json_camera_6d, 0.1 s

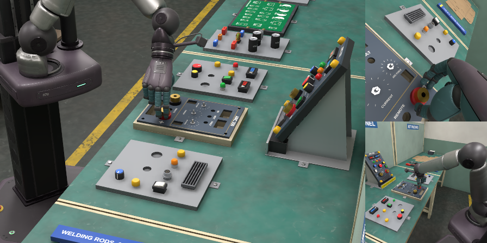R -49 -34 1656, -1 85 52, -15 51 -85, 34, tips 15 22 124, 24 71 126, 6 71 125, -10 40 63, -22 39 58. Base. Camera 870, 0 -86 -51
{"arm": {"position": [-0.049, -0.034, 1.656], "rotation": [0.989, 0.085, -0.124, -0.150, 0.513, -0.845], "gripper": 0.034, "thumb": [0.015, 0.022, 0.124], "index": [0.024, 0.071, 0.126], "middle": [0.006, 0.071, 0.125], "ring": [-0.010, 0.040, 0.063], "little": [-0.022, 0.039, 0.058]}, "base": [0.000, 0.000, 0.000]}

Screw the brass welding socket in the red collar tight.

{"arm": {"position": [-0.049, -0.034, 1.658], "rotation": [0.921, -0.195, 0.337, 0.389, 0.475, -0.789], "gripper": 0.034, "thumb": [0.015, 0.022, 0.124], "index": [0.024, 0.071, 0.125], "middle": [0.006, 0.071, 0.125], "ring": [-0.010, 0.040, 0.065], "little": [-0.021, 0.039, 0.059]}, "base": [0.000, 0.000, 0.000]}
